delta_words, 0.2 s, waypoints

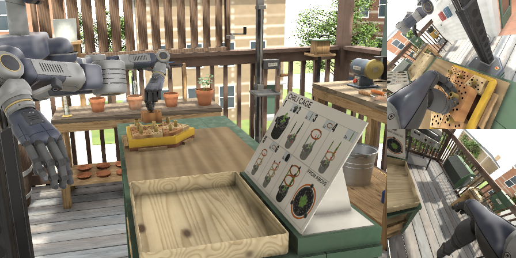R -299 310 794, 3 100 -4, 75 -5 -66, 96, tips 15 -12 123, 21 106 124, 4 106 125, -13 107 122, -28 104 102. L -201 405 1845, -1 100 -5, 28 6 96, 8, tips 15 -35 124, 23 -59 125, 6 -58 125, -10 -43 56, -22 -42 51. Base. Camera 559, -1 27 96, 100 3 0

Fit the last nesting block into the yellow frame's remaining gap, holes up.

R right 0 tipaway 0 L down 5 away 1 tipnear 1 cw 3 close 8t500489496i499505498m500505497r500501500l501501501
